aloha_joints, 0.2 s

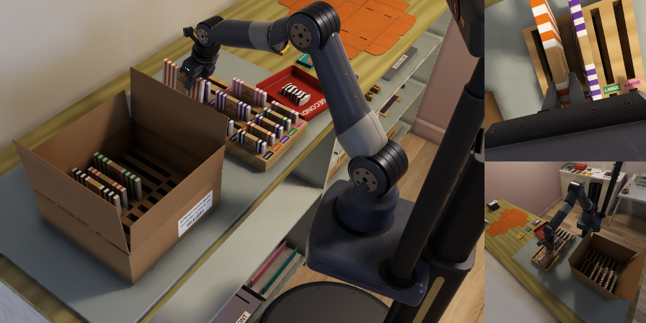R joints 19 46 64 2 50 -6, 652 -196 124, 33 -9 -94, -24 -97 1, 14. Torso joints 582. Base. Camera 66 1012 1121, 23 -68 -70, -93 -37 6
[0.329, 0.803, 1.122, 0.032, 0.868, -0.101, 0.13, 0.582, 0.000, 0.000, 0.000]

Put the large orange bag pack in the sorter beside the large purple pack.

[0.327, 0.841, 1.068, 0.025, 0.939, -0.095, 0.09, 0.582, 0.000, 0.000, 0.000]
